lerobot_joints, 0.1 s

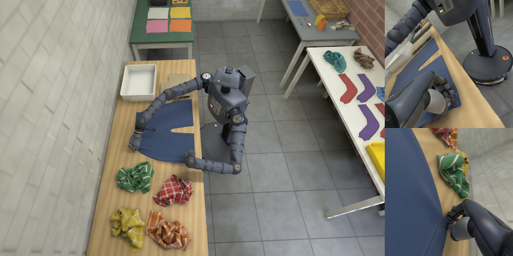R joints 87 8 -86 38 87 -44 -37, 794 -52 17, 38 -18 -91, 52 86 5, 0, tips 16 49 119, 21 61 125, 5 58 124, -12 56 122, -28 58 109. L joints 59 52 -45 94 110 -102 -73, 461 248 15, 0 0 -100, 44 90 0, 0, tips 17 -42 122, 24 -55 124, 5 -56 124, -12 -53 122, -28 -55 109. Torso joints 508. Base. Camera 747 785 1423, -25 -47 -85, -88 48 -1
{"right_j1.pos": 87.5, "right_j2.pos": 7.9, "right_j3.pos": -86.3, "right_j4.pos": 37.9, "right_j5.pos": 87.1, "right_j6.pos": -44.2, "right_j7.pos": -37.4, "right_grip.pos": 0, "right_thumb_x.pos": 16.4, "right_thumb_y.pos": 49.2, "right_thumb_z.pos": 119.1, "right_index_x.pos": 21.2, "right_index_y.pos": 61.2, "right_index_z.pos": 124.9, "right_middle_x.pos": 4.5, "right_middle_y.pos": 57.5, "right_middle_z.pos": 124.0, "right_ring_x.pos": -12.3, "right_ring_y.pos": 55.8, "right_ring_z.pos": 121.8, "right_little_x.pos": -27.7, "right_little_y.pos": 57.7, "right_little_z.pos": 109.1, "left_j1.pos": 59.3, "left_j2.pos": 51.5, "left_j3.pos": -45.4, "left_j4.pos": 94.2, "left_j5.pos": 109.7, "left_j6.pos": -102.5, "left_j7.pos": -73.3, "left_grip.pos": 0, "left_thumb_x.pos": 17.3, "left_thumb_y.pos": -42.5, "left_thumb_z.pos": 121.6, "left_index_x.pos": 23.6, "left_index_y.pos": -55.4, "left_index_z.pos": 124.3, "left_middle_x.pos": 4.7, "left_middle_y.pos": -56.4, "left_middle_z.pos": 123.9, "left_ring_x.pos": -12.4, "left_ring_y.pos": -53.2, "left_ring_z.pos": 121.9, "left_little_x.pos": -27.9, "left_little_y.pos": -55.3, "left_little_z.pos": 109.1, "t1.pos": 507.7, "forward.pos": 0.0, "left.pos": 0.0, "turn_left.pos": 0.0}

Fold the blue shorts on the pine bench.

{"right_j1.pos": 87.2, "right_j2.pos": 7.8, "right_j3.pos": -86.4, "right_j4.pos": 37.3, "right_j5.pos": 87.2, "right_j6.pos": -44.4, "right_j7.pos": -37.9, "right_grip.pos": 0, "right_thumb_x.pos": 19.5, "right_thumb_y.pos": 68.2, "right_thumb_z.pos": 108.9, "right_index_x.pos": 19.5, "right_index_y.pos": 41.2, "right_index_z.pos": 117.8, "right_middle_x.pos": 4.5, "right_middle_y.pos": 50.6, "right_middle_z.pos": 120.9, "right_ring_x.pos": -12.4, "right_ring_y.pos": 55.7, "right_ring_z.pos": 121.8, "right_little_x.pos": -27.7, "right_little_y.pos": 57.6, "right_little_z.pos": 109.2, "left_j1.pos": 59.0, "left_j2.pos": 51.4, "left_j3.pos": -45.5, "left_j4.pos": 94.1, "left_j5.pos": 109.5, "left_j6.pos": -102.4, "left_j7.pos": -73.5, "left_grip.pos": 0, "left_thumb_x.pos": 19.5, "left_thumb_y.pos": -69.5, "left_thumb_z.pos": 107.5, "left_index_x.pos": 19.6, "left_index_y.pos": -38.4, "left_index_z.pos": 117.3, "left_middle_x.pos": 4.6, "left_middle_y.pos": -48.7, "left_middle_z.pos": 120.8, "left_ring_x.pos": -12.4, "left_ring_y.pos": -53.0, "left_ring_z.pos": 121.8, "left_little_x.pos": -27.0, "left_little_y.pos": -53.8, "left_little_z.pos": 109.1, "t1.pos": 507.2, "forward.pos": 0.0, "left.pos": 0.0, "turn_left.pos": 0.0}
